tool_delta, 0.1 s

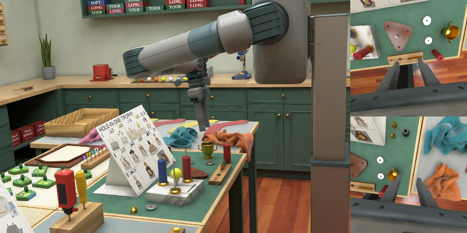R 99 434 2010, 0 100 -1, 34 1 94, 47. L 94 440 1735, 14 99 -6, 33 1 94, 55. Base. Camera 642, -1 22 98, 100 6 0

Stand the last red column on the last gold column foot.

R506542531499500500500 L471584521500497500500 B500500500
